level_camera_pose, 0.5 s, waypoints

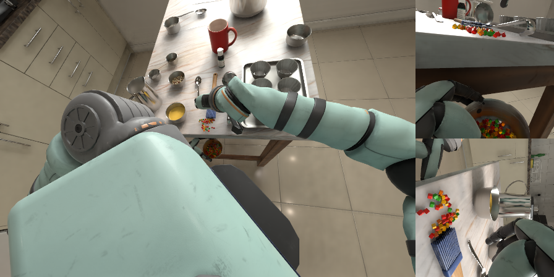R -67 391 284, 7 79 61, -99 0 12, 58, tips 13 -10 103, 13 85 105, 5 37 63. L -89 542 166, 79 59 -13, -15 -2 -99, 76, tips 12 8 104, 17 -82 105, 3 -80 106. Head 52 60. Camera 1242, -18 92 36, 98 19 0
R483598321507579561401500512058t500500500i500500500m500500500 L478636291579559487485498401076t500500500i500500500m500500500 E500500

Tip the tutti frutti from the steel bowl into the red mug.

R483601324507579561401500512036t500516501i500483500m501500499 L478636291579559487484498401061t501480503i500516501m500506500
